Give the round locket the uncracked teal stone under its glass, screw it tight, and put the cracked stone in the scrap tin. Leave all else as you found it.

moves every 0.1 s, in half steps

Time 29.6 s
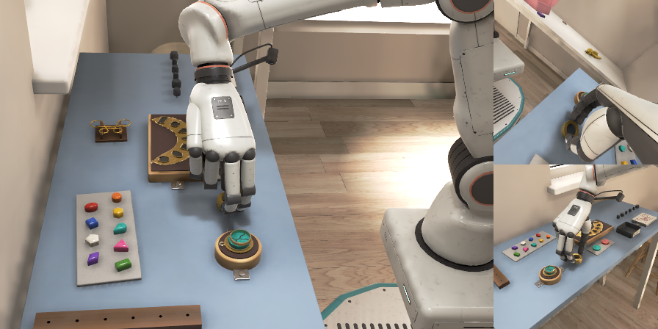C536 R505665460500600500523500403044t522536675i533601677m509601677r486558588l470556580e590571478

R502496501t499486501i501507501m500507501r500498504l500500505
R502478501t500496500r500500503l500500502
R502458501t500501500l500500502
R503444500
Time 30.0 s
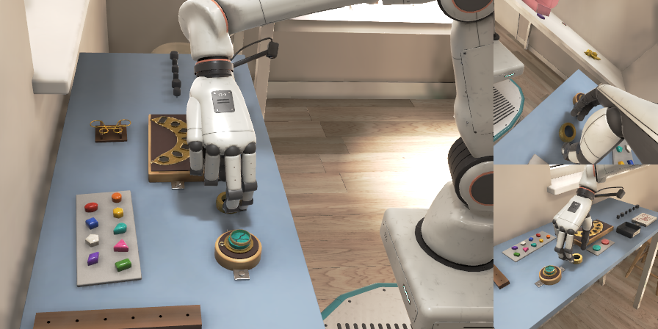C536 R505660460500600500523500403064t521524677i534609678m509609678r486557594l469555584e591570478

R500444500
R502464501l501500500
hold
hold
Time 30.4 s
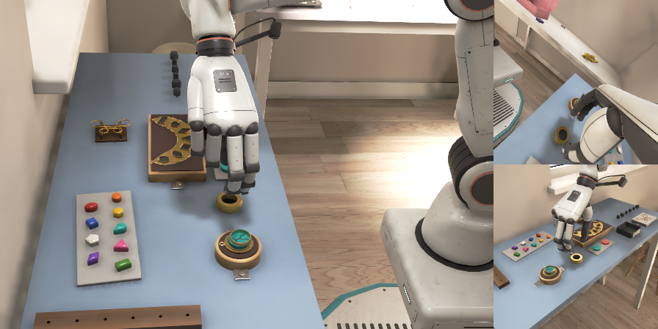C536 R505652460500600500523500403063t521525677i534609678m509609678r486557594l470555585e593570478

hold
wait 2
Rt500499500i499501500m500499499
Rt500491502i497511502m499485493
Rt500476502i494522502m498464471
